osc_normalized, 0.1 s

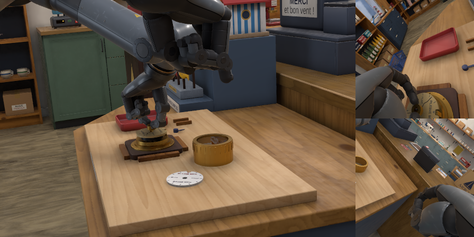R 516 -193 1085, 8 3 -100, 92 37 9, 0, tips 35 77 95, 30 110 120, 6 40 65, -13 38 60. L 545 285 910, -1 0 -100, 56 -83 -1, 5, tips 17 -30 108, 25 -58 109, 6 -45 63, -14 -42 56. Camera 383 -698 1195, 22 94 -26, 97 -24 -7

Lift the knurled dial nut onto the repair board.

[0.000, 0.000, 0.000, 0.000, 0.000, 0.000, 1.00, 0.000, 0.000, 0.000, 0.000, 0.000, 0.000, 0.000, 0.000, 0.000, 0.000, 0.000, 0.000, 0.000, 0.000, 0.000, 0.000, 0.000, 0.000, 1.00, 0.001, 0.007, 0.007, 0.000, -0.006, 0.006, 0.000, 0.000, 0.007, 0.000, 0.000, 0.000]
